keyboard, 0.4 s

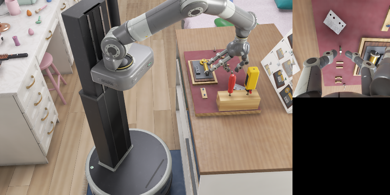R 405 971 1231, -7 100 0, -100 -7 -2, 23, tips 0 -24 176, 30 125 157, 0 22 178, -30 124 157. Base. Camera 1066, -4 68 73, 100 6 0

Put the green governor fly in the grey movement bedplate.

> f13 s1 x10 thumb 0 5 0 middle 0 -4 0
